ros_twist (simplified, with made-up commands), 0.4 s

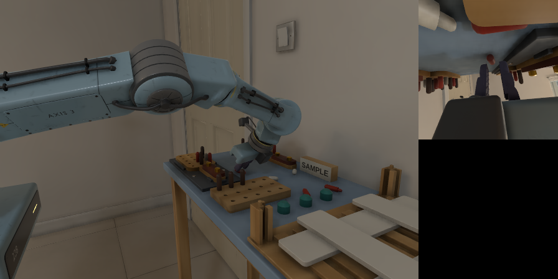R 717 80 27, -17 59 -79, -96 -28 0, 18. Base. Camera 342 -554 278, 38 90 -23, 92 -40 -4

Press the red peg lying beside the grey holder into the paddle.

twist: {linear: {x: -0.003, y: -0.003, z: -0.025}, angular: {x: 0.00, y: 0.00, z: 0.00}}
gripper: {position: 0.018}
cmd_vel: {linear: {x: 0.000, y: 0.000}, angular: {z: 0.000}}
